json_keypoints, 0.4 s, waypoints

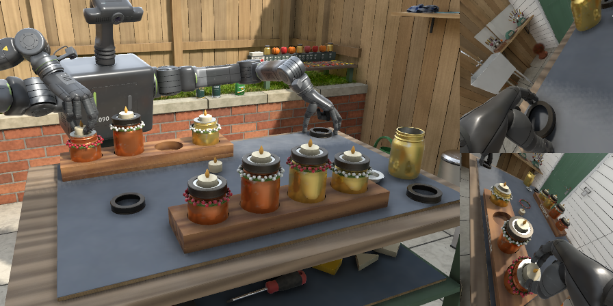R 364 -182 993, 2 1 -100, 88 48 2, 31, tips 15 22 125, 24 68 125, 6 68 125, -10 41 61, -21 40 55. L 531 543 886, 1 1 -100, -71 -71 -2, 85, tips 15 3 124, 24 -97 126, 6 -97 126, -10 -40 66, -21 -39 59. Base. Camera 1361 -455 1290, -75 56 -36, 60 80 0
{"right": {"points": [361.7, -182.8, 1113.1, 341.4, -194.0, 992.7, 386.2, -169.5, 993.7], "thumb": [15.1, 22.4, 124.8], "index": [24.4, 68.3, 125.4], "middle": [6.2, 68.4, 125.4], "ring": [-9.7, 40.8, 60.9], "little": [-21.4, 40.3, 54.8]}, "left": {"points": [529.0, 541.7, 1006.4, 493.4, 506.0, 885.5, 567.7, 580.0, 887.2], "thumb": [15.0, 3.1, 124.4], "index": [23.9, -96.7, 125.9], "middle": [6.4, -96.8, 125.8], "ring": [-9.9, -40.2, 65.9], "little": [-21.1, -39.1, 59.5]}, "base": [0.0, 0.0, 0.000]}

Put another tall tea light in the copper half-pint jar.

{"right": {"points": [361.8, -183.0, 1108.9, 348.1, -190.6, 988.6, 379.8, -173.3, 989.3], "thumb": [15.8, 29.1, 123.8], "index": [23.8, 65.2, 124.9], "middle": [6.1, 65.4, 124.6], "ring": [-9.9, 40.2, 61.6], "little": [-21.1, 40.2, 54.7]}, "left": {"points": [528.9, 541.7, 1006.5, 493.5, 506.0, 885.6, 567.5, 579.8, 887.3], "thumb": [15.1, 3.0, 124.4], "middle": [6.3, -97.2, 125.7], "ring": [-9.9, -40.4, 65.7], "little": [-20.9, -39.1, 59.5]}, "base": [0.1, 0.1, 0.000]}
